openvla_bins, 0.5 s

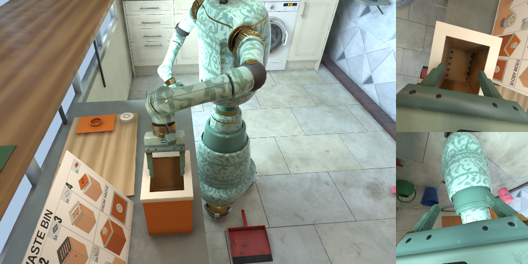R -101 -194 1779, 50 85 18, 63 -50 60, 110. L -91 118 832, 2 94 33, -100 4 -6, 79. Base. Camera 1672, 1 -77 -64

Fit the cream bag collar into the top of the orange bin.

128 128 128 128 128 128 255 128 117 120 128 128 128 255 128 128 128
